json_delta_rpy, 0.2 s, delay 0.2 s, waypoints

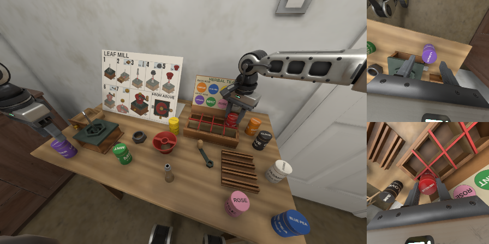R 524 -132 89, 0 0 -100, 63 78 0, 40. L 319 475 109, 0 0 -100, 15 99 0, 62. Base. Head 9 43. Camera 122 12 414, 72 11 -68, 15 -99 0

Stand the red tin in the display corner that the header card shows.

{"right": {"position": {"x": 0.0, "y": -0.2, "z": -14.0}, "rotation": {"roll": -0.2, "pitch": 0.0, "yaw": 0.2}, "grip": 0.28}, "left": {"position": {"x": -0.5, "y": -0.2, "z": 0.1}, "grip": 0.56}, "base": {"forward": -0.6, "left": 0.1, "turn_left": 0.0}, "head": {"pan": 0.1, "tilt": -0.1}}
